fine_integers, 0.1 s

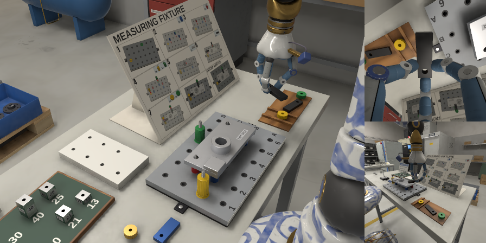R 327 -328 131, 1 1 -100, 84 54 1, 22, tips 0 -20 146, 16 9 146, -16 9 146. Base. Camera 85 442 593, 45 -67 -60, -83 -55 -1
32703,-32805,13130,14957,27540,158,2196,0,-2000,14586,1609,887,14600,-1600,942,14559,0,0,0

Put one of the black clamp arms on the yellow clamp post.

32779,-28647,13215,10635,29540,177,701,0,-1066,14191,468,108,14005,-547,310,14033,-11,-5,-3
